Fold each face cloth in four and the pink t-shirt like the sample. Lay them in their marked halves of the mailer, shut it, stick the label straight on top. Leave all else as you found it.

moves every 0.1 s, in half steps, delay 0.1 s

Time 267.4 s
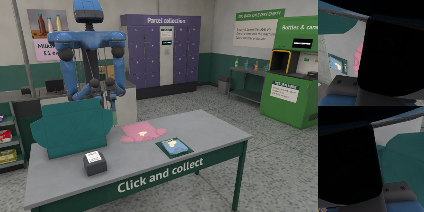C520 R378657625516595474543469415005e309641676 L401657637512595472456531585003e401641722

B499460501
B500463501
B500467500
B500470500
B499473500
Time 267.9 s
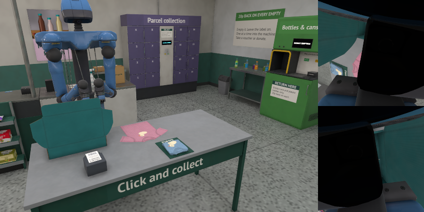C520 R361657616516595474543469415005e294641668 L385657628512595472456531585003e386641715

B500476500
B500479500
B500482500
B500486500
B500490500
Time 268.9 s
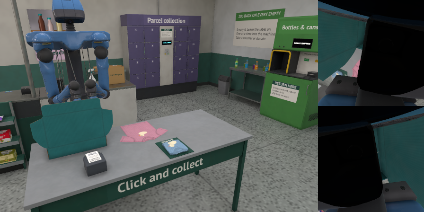C520 R349657610516595474543469415005e280641661 L373657622512595472456531585003e372641708

hold
hold
hold
R505500487 L505500487
R510502471497500501500 L512504472498500499500
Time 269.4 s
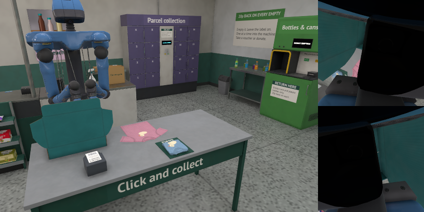C520 R349657609516595474543469415005e281641661 L373657621512595472456531585003e372641707

R514508460 L517508459496500498500
R517514455496500498500 L518514453
R515518454 L517518455496498498500
R513522457496500498500 L515520458
R516524461495500497500 L515524463495500497500
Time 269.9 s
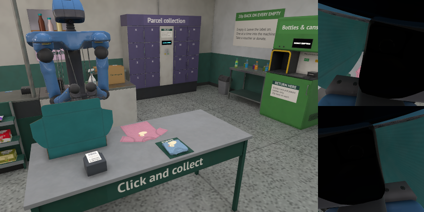C520 R354661597517594472543467416005e286640657 L377661609513594470456533584003e372640699

R516530465 L516530465
R515538467495500497500 L515538467495500497500
R514546469495500497500 L516546470495500497500
R508546480496500498500 L510546480
R505540491 L505540491
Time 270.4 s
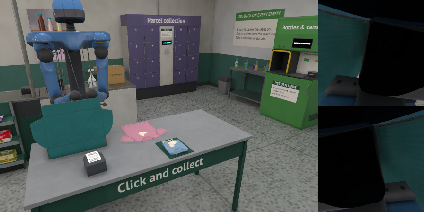C520 R358672589519593468542463417005e287640655 L381672601514593466457536583003e372640697

R498532504500500500500 L498532504
R493526514504500502500 L493528514502500501500
R490524520504500502500 L490524520504500502500
R489522521505500503500 L489520521505500503500
R486520527507500504500 L486520527505500503500
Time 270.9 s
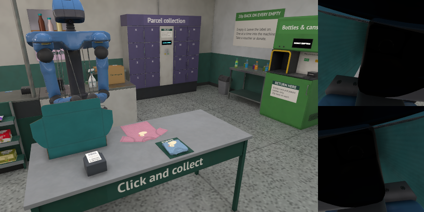C520 R356680592517594471543466416005e284641657 L380680604513594469456534583003e372640701

R484518532507500504500 L484518530507500504500
R482516536507500504500 L483516534509500505500
R481516537509500505500 L481516537509500505500
R481520537509500505500 L481520537507500504500
R483524534507500504500 L482524536507500504500
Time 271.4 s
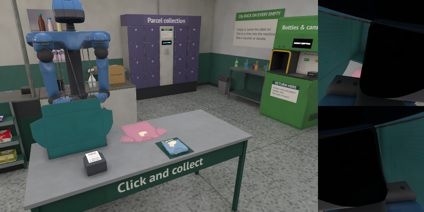C520 R351685600514596477544473414005e280641660 L375685612510596475455526586003e372641705

R484528532507500504500 L484528535507500504500
R484532532507500504500 L484530532505500503500
R484532532507500504500 L484532530505500503500
R484530530505500503500 L485532528505500503500
R486530527505500503500 L486530527505500503500
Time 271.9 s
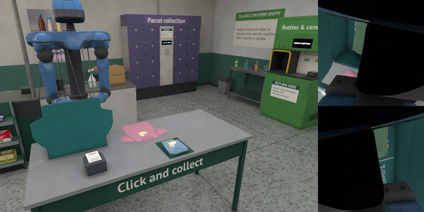C520 R347694610510598484545481413005e275641665 L370694622507598481455520587003e372641713

R487530525505500503500 L486530527505500503500
R488528523505500503500 L487528525505500503500
R489528521 L489528521505500503500
R491522518504500502500 L492522516
R492514512 L494514512502500501500
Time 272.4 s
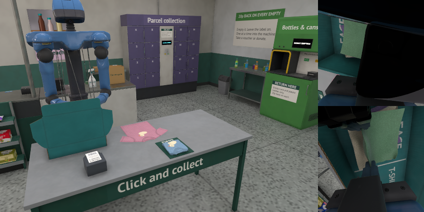C520 R343702616508599488545486412005e271641667 L367702628505599486454515588003e373641716

R497508505 L496508507
R499502502
hold
hold
R500500500
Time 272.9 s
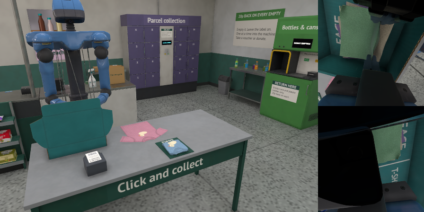C520 R343703617508599488545486412005e271641667 L367703629505599486454514588003e373641717

hold
hold
R498500499
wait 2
R499498502500500500510 L502498501500500500510
R499498502500500500523 L501498503502500501524
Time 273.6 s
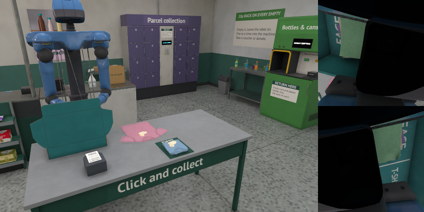C520 R343703617508599488545486412005e271641667 L367703629504599486454514588003e373641717

R498496504502500501500 L498496504
R495494504504500502529 L498494504504500502531
R498490504505500503500 L497490505505500503500
R498486504509500505500 L498484504507500504500
R497480505509500505500 L497480505509500505500
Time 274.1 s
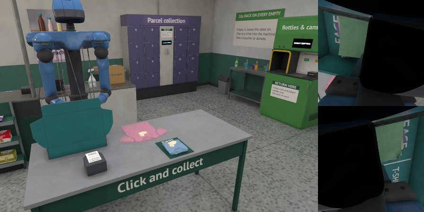C520 R342701618506600493545491411034e272641666 L366700630502600490454510588034e373641715

R495474509507498504500 L496476507509500505500
R496466507 L496468507
R500458500502500501503 L499456502
R505448489500502500500 L505448491498500499500
R509444482496502498500 L512444481496500498503
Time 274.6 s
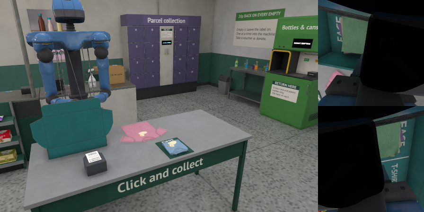C520 R342690618505600496545494411034e274641665 L366690631500600493454506589034e372641713

R503458481496508498500 L517458489498492499500
R491476482500516500500 L521474499500484500500
R483478480500524500500 L525478504498476499500
R480476478499530497500 L530476507498470499500
R477474479499532497500 L532476508497468501500
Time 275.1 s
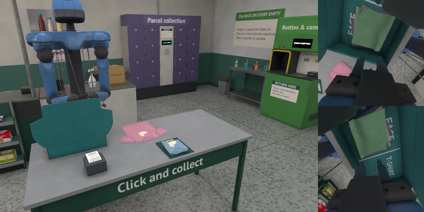C520 R340682613505600494532493406037e275641664 L371682629502600492442508581037e372641712

R474476480498532499500 L532476508497468501500
R473478477498532499503 L532478508497468501500
R472482476499532497500 L531482505498468499503
R472484476499530497500 L531484505500468500500
R469486477499530497500 L530484507497470501500
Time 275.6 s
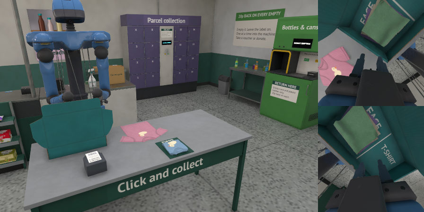C520 R332676606505599491499491400040e275641665 L381676632504599491418509556037e372641713

R468488479499532497500 L530488507496470503500
R466488478501532498500 L530490507496468503500
R464488477502532496500 L530488507496468503500
R464490479500532496500 L529490508497468501500
R460490482499530497500 L530490507499470502500
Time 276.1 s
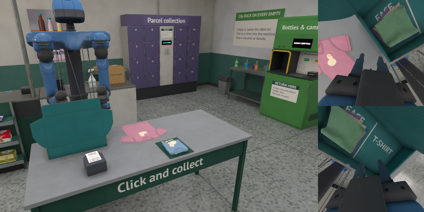C520 R322673600506599490468493406040e274641667 L390672634505599489405508529040e372641714

R458490481500530496500 L529490506496470503500
R455492482500532496500 L529490506496468503500
R455492483500532496500 L529492508496468503500
R455492483499532497500 L529492508496468503500
R453494482499532497500 L528494507496468503500
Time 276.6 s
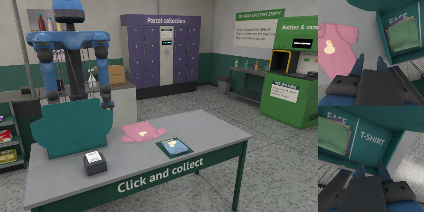C520 R310670595507599488441495419040e274641669 L398670635505599487400505499040e372641714

R450494483500530496500 L529494506496470503500
R447494484500530496500 L529494506496470503500
R446496483502532496500 L528496507496468503500
R447498484501530498500 L526498507499470502500
R456498489501524498500 L520498506499476502500
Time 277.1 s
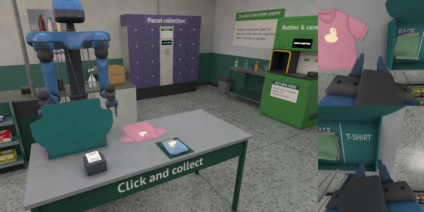C520 R296669590507599487420498440040e275641670 L406669637507599486405502469040e372641713

R470500493501516498500 L514498503497484501500
R484500496500508500500 L508500502500492500500
L502500501500498500500
hold
hold
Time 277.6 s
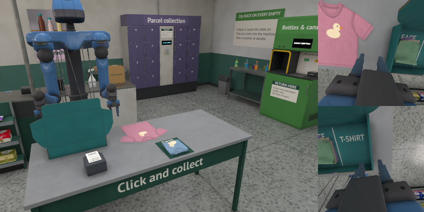C520 R291669590507599487415499447040e275641670 L408669638507599486407501462040e372641713

hold
B500503500
B500508500
B501515500
B501522500
B501529500
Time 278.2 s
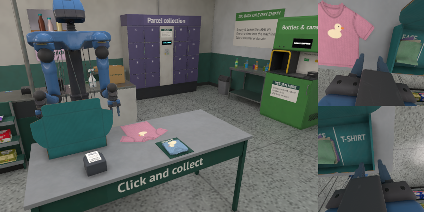C520 R294669591507599487416499446040e278641672 L410669639508599486407502462040e375641715

B501534500
B502539500
R502498501 B502543500
B502547500
B502550500
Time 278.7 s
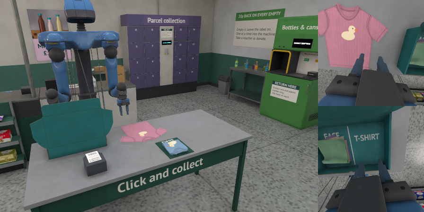C520 R315669600507599487416499446040e301641682 L431669648507599486407501462040e398641725

B503554500
B503557500
B503559500
B502560500
B503561500
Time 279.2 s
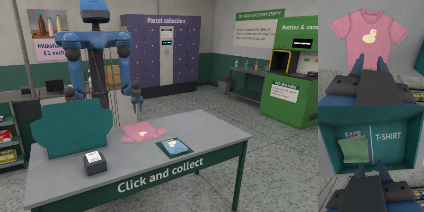C520 R343669613507599487416499446040e330641696 L459669661507599486407501462040e427641738

B503561500
B503561500
B502559500
B502557500
B502554500
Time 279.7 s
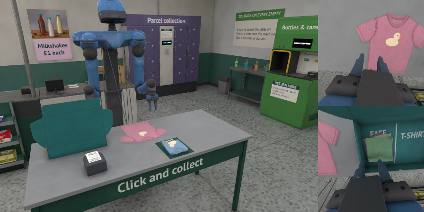C520 R374669627507599487416499446040e360641710 L490669676507599486407501462040e457641753

B502551500
B502547500
B502543500
B502538500
B502533500
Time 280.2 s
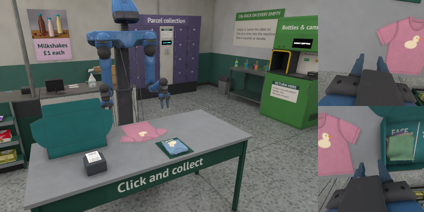C520 R396669638507599487416499446040e380641719 L512669686507599486407501462040e477641762

B501528500
B501522500
B501515500
B500509500
hold
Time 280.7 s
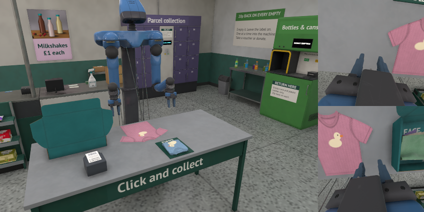C520 R409669644507599487416498446040e393641725 L525669692507599485407501462040e490641767

hold
hold
hold
hold
hold
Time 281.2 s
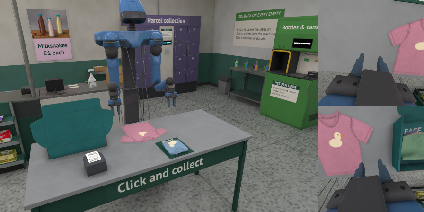C520 R409669644507599487416499446040e393641725 L525669692507599486407501462040e490641768

R502500501 L502502501
R500512500e500512500 L500512500e500512500
R498528499e500528500 L498526499e500528500
R498540499e500538500 L498538499e500538500
R500542500e499540502 L500542500e499540502
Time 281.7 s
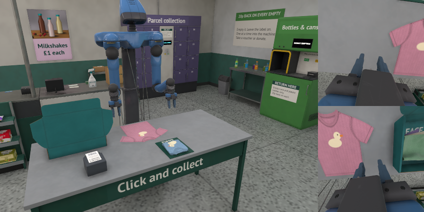C520 R410672644507599487416499446040e393644725 L526672692507599486407501462040e490644768

R502536501e500540500 L502538501e500540500
R502524501e501532498 L502524501e501532498
R500508500
hold
L497500501
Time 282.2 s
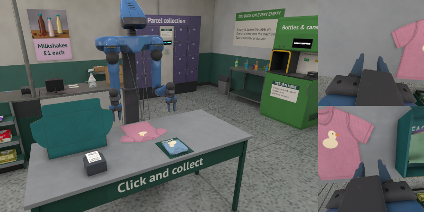C520 R410680644507599487416499446040e393652725 L526680692507599486407501462040e490652768

hold
hold
R514500521 L490502479
R531502541502502501500 L479504458502498501500
R543506556504502502500 L469508442504498502500
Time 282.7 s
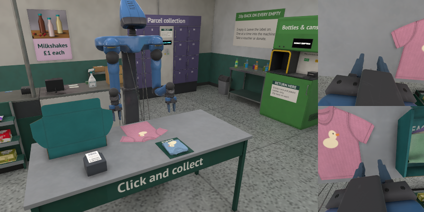C520 R412680647507599487415499447040e392652728 L524680689507599486408501462040e492652765

R553510568504502502503 L463512432504498502500
R556514571504504500500 L459516427502496501500
R555518569 L459518427501496503503
R554520566503502499500 L460522430503498504500
R554524566504504500500 L459524432503498504500
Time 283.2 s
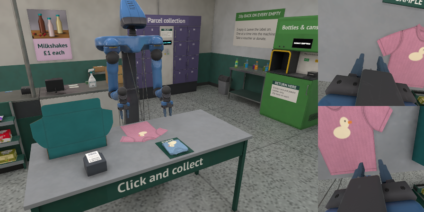C520 R426684665505599490414499449043e382650737 L514685670506599489409501459040e494650749

R553528563 L460526434504498502500
R552528561504502500500 L460526437502496501500
R552530561506502501500 L460528439501496503500
R552532561504504500500 L460530439503498504500
R551536558506504501500 L459534440504498505500
